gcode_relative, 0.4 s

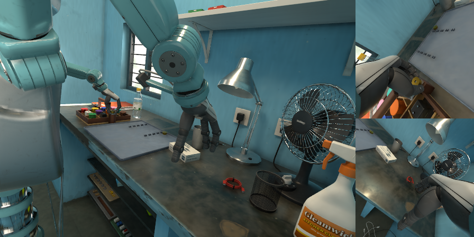R 302 -500 206, 0 0 -100, 100 0 0, 96, tips 15 -12 123, 21 106 124, 4 106 125. L 499 300 84, -1 0 -100, -96 29 1, 24, tips 16 -28 124, 22 -67 125, 4 -67 126. Base. Camera -10 -728 376, 71 66 -25, 70 -70 13

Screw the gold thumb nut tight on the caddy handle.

T2 G91 G1 X2.2 Y-0.2 Z0.5 A0.1 B-0.3 C44.1 S25.2
T2 M100 (thumb) -0.3 1.2 0.1
